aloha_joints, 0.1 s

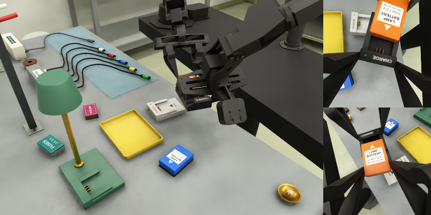R joints 60 35 73 15 34 154, 354 90 116, 19 60 -77, 97 -26 3, 47. L joints 29 13 108 31 53 89, 380 195 97, -7 -43 -90, -98 22 -3, 65. Camera 714 607 484, -38 -69 -61, -87 49 -1
[0.511, 0.235, 1.887, 0.537, 0.930, 1.551, 0.98, 1.042, 0.619, 1.279, 0.262, 0.588, 2.692, 0.72]

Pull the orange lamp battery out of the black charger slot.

[0.473, 0.235, 1.887, 0.525, 0.930, 1.553, 0.89, 1.007, 0.550, 1.391, 0.245, 0.566, 2.705, 0.56]
